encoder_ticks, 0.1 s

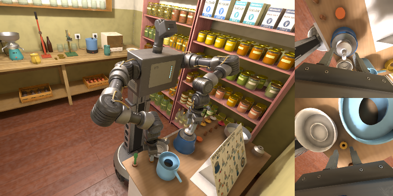R joints 94 43 -120 121 -58 -13 -81, 426 -267 914, 4 9 -99, 90 -43 0, 35. L joints 108 0 -109 103 -68 13 70, 454 6 1041, 0 0 -100, 85 -53 0, 60. Torso joints 814. Base. Camera 817 -680 1685, -64 54 -55, 59 80 11
3112,2536,679,3429,1383,1902,1127,35,3274,2047,807,3219,1279,2198,2850,60,814,0,0,2048

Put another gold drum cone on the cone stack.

3112,2534,679,3428,1382,1902,1129,35,3314,2089,835,3264,1258,2231,2855,60,814,0,0,2048
